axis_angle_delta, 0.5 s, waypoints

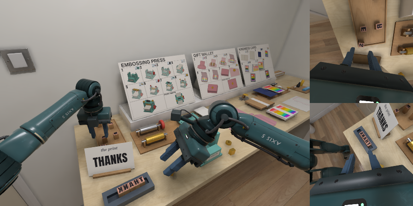R 400 -90 153, 0 64 -77, 100 0 -1, 40. L 616 138 106, 6 1 -100, -4 -100 -1, 40. Base. Camera 119 -14 518, 86 -13 -49, -15 -99 0

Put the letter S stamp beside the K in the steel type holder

right position: 0.0 0.0 0.0
left position: 0.2 0.1 -4.1; rotation: 0.00 0.49 0.87 7.2
base: 0.0 0.0 0.0
